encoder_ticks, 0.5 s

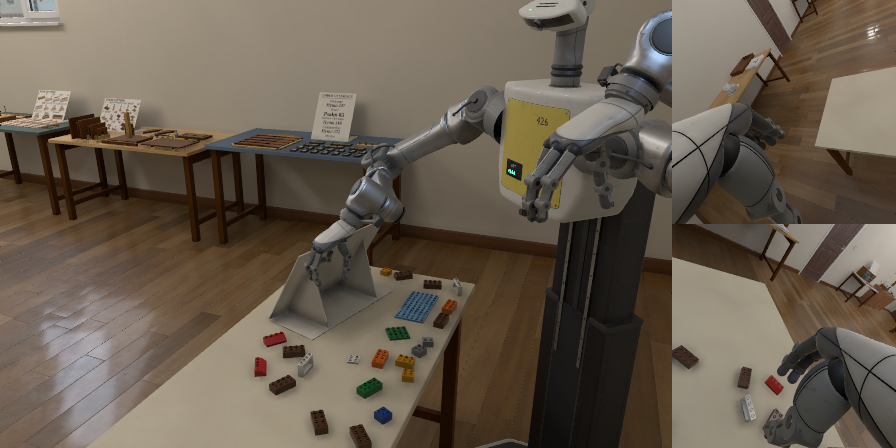R joints 33 54 -62 127 16 -79 78, 544 -201 286, 0 0 -100, 100 1 0, 56, tips 13 15 134, 25 87 135, 6 87 135, -11 43 71. L joints -3 83 48 139 93 -99 44, 403 450 666, 0 0 -100, -100 0 0, 104, tips 9 10 133, 25 -112 135, 6 -113 135, -11 -113 131. Torso joints 903. Base. Camera 940 1059 917, -29 -89 -34, -95 32 -2
2419,2665,1338,3498,2231,1154,2935,56,13,15,134,25,87,135,6,87,135,-11,43,71,2014,2989,2600,3635,3106,920,2549,104,9,10,133,25,-112,135,6,-113,135,-11,-113,131,903,0,0,2048

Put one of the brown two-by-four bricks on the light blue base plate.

2434,2468,1254,3334,2128,1140,2974,56,13,14,134,26,87,135,6,87,135,-11,43,71,2014,2989,2600,3635,3107,920,2549,104,9,10,133,25,-112,135,6,-113,135,-11,-113,131,903,0,0,2048
